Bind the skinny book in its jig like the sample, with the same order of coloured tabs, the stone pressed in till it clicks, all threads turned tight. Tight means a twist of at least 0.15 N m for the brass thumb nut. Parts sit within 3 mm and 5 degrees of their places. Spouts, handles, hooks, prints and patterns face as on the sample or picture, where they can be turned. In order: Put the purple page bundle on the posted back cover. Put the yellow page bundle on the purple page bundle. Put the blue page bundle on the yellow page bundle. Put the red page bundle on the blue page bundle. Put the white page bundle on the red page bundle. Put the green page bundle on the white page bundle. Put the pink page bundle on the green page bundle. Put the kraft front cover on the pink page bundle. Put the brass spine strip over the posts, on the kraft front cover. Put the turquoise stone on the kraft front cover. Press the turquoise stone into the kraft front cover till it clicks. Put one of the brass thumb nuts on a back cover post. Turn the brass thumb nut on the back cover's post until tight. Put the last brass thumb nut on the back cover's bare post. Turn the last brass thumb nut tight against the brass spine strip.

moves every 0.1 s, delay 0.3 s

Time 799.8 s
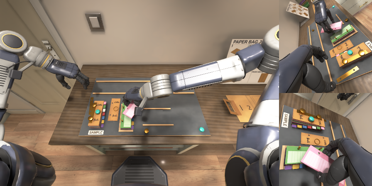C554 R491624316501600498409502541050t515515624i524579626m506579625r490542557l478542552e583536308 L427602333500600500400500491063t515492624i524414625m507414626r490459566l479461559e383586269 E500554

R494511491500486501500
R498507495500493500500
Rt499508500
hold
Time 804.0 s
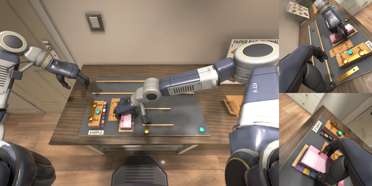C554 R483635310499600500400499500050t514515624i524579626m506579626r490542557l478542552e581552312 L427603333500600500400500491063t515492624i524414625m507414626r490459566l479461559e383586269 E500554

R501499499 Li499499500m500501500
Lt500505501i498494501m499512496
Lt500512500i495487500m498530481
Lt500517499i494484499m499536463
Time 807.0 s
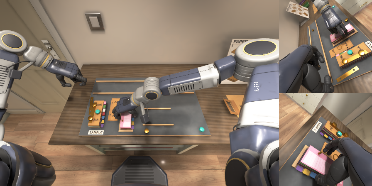C554 R483633310499600500400499500063t515508624i524586625m507586626r490540566l478539559e581550312 L427602333500600500400500491022t516479606i517428607m506456574r490459566l478461560e383585269 E500554

R544475513500502500500 L532516492500468501500
R552482517500502500500e546504468 L539520491500460501500
R555484519500502500500 L542521491501457500500
R555484519 L543522492501456500500
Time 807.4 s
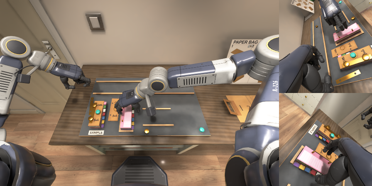C554 R493620313500600501400500501063t515508624i524586625m507586626r490540566l478539559e596546304 L434607332500600499405500468022t517479606i517428607m506456574r490459566l478461560e385593263 E500554

R554484519499502499500e532507465 L543522492501456500500
R554484519499502499500e524503468 L541524492501457500500
R554484520500502499500e521502469 L538527493501458499500
R552485518500502500500e517505473 L530530495501466499500
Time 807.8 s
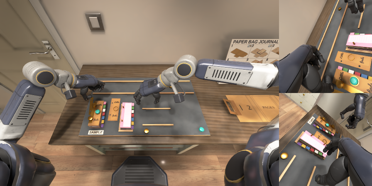C554 R513613320499600501400499503063t515508624i524586625m507586626r490540566l478539559e609549292 L449615329499600499436499423022t517479606i517428607m506456574r490459566l478461560e388601259 E500554

R549486517500502500500e511503480 L517534497501480500500
R540488514e507501486 L506533498501491501500
R527491509500501499500e503501493 L500527498
R514495504e501499497 L498517499500499500500
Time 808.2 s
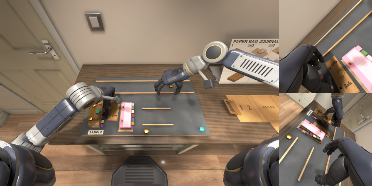C554 R536606329499600501400499507063t515508624i524586625m507586626r490540566l478539559e619550278 L465627326501600500489500401022t517479606i517428607m506456574r490459566l478461560e400611267 E500554

R505498501 L498507500
hold
hold
hold
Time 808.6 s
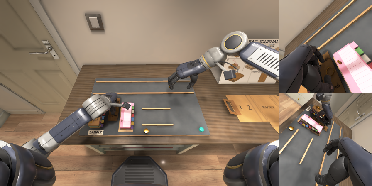C554 R549602333499600500400499508063t515508624i524586625m507586626r490540566l478539559e621551273 L467638326500600500498500400022t517479606i517428607m506456574r490459566l478461560e402615262 E500554

hold
hold
R498499499 L498500499
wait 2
L499499499
